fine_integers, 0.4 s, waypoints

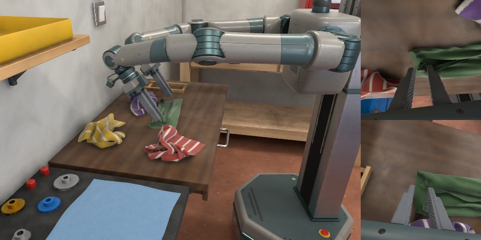R 637 -52 855, -55 12 -83, 14 99 5, 26. L 673 184 853, -55 12 -83, -14 -99 -5, 26. Base. Camera 594 1177 1333, -1 -89 -45, -100 1 1
63657,-5204,85518,-1596,-25475,-1194,2622,67257,18383,85346,-29139,1870,8905,2592,0,0,0

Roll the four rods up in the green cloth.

65311,-4390,86996,-1885,-29998,-310,2622,68345,17927,86940,-31041,2055,2130,2592,-1,0,0
